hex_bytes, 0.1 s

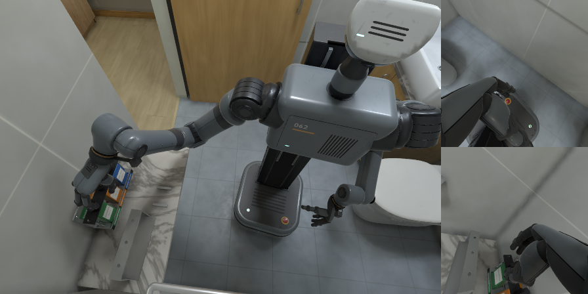R -354 626 185, -11 98 -14, -65 -18 -74, 39, tips 16 19 123, 26 74 125, 6 75 125, -13 40 66. L 387 1037 216, -76 64 11, -54 -72 43, 96, tips 17 13 122, 29 -106 123, 6 -107 125, -18 -107 121. Base. Camera 1700, -1 87 48, 100 2 0

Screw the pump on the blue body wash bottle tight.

done
